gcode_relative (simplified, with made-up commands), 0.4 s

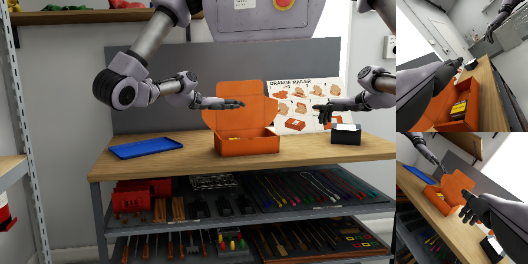R 285 -185 959, 31 32 -89, 62 64 45, 0, tips 56 104 74, 23 79 125, 5 73 130, -13 75 121, -40 103 103. L 286 185 959, 31 -33 -89, -62 64 -45, 29, tips 57 -103 75, 30 -142 97, 5 -153 102, -20 -141 101, -44 -121 86. Base. Camera -876 -109 1214, 92 32 -23, 32 -95 -4

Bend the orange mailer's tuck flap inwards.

T1 G91 G1 X0.0 Y0.0 Z0.0 A0.0 B0.0 C0.0 S23.5
T1 M100 (index) 6.0 55.6 -23.0
T1 M100 (middle) 0.0 70.8 -23.8
T1 M100 (ring) -7.1 64.8 -23.8
T1 M100 (little) -4.3 17.6 -16.5
T2 G91 G1 X0.0 Y0.0 Z0.0 A0.0 B0.0 C0.0 S29.1
